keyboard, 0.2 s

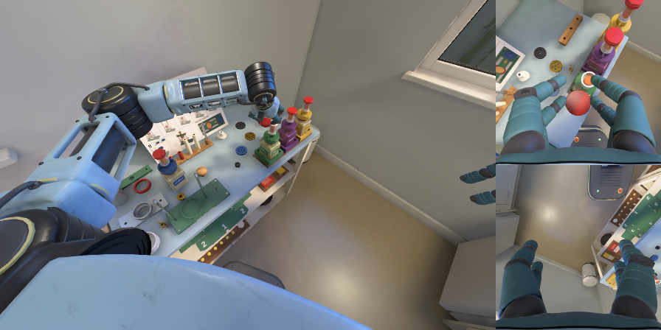R 408 220 98, 0 100 0, -95 0 31, 112, tips 19 -66 131, 19 66 131, -19 66 131, -19 -66 131. L 68 379 493, 18 82 55, 95 0 -32, 33, tips 19 25 131, 19 -24 131, -19 -26 131, -19 26 131. Base. Head 18 54. Camera 632, 0 81 59, 100 0 0

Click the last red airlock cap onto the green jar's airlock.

L> d7 f2 w7
